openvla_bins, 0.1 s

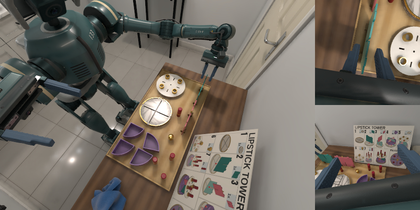R -199 19 302, 95 27 18, -12 80 -58, 110. L 246 -138 722, -20 80 56, -90 -38 23, 30. Base. Camera 701, 0 -50 -86

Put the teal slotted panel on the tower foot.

128 128 128 128 128 128 255 127 131 129 128 128 128 69 128 128 128
